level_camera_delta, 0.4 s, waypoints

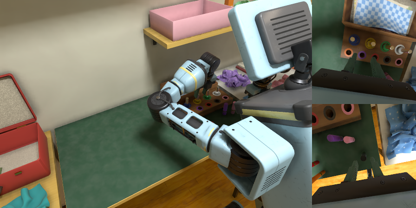R 435 658 781, -4 100 8, 90 0 44, 36. L 188 629 847, -9 97 21, 90 -1 44, 41. Base. Camera 762, -4 63 78, 100 7 0

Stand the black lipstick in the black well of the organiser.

R496522503 L511503401490501495495 B500500500
